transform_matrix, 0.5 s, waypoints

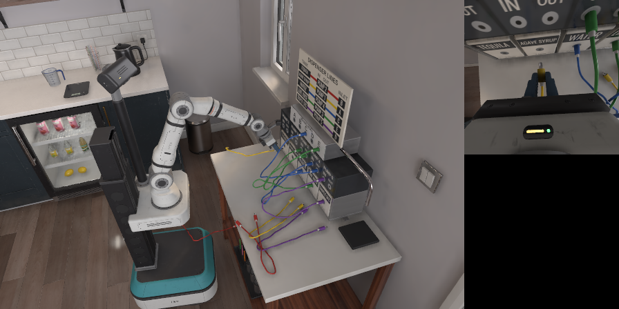R 665 84 934, 51 8 -86, 15 -99 -1, 15. Base. Camera 334 -1244 1997, 6 78 -63, 99 -12 -6
matrix: 0.849 0.153 0.506 0.665 0.127 -0.988 0.084 0.084 0.513 -0.007 -0.858 0.934; gripper: 0.015
base: 0.000 0.000 0.000

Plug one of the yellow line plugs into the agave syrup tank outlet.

matrix: 0.847 0.153 0.509 0.709 0.128 -0.988 0.084 0.092 0.516 -0.007 -0.857 0.855; gripper: 0.000
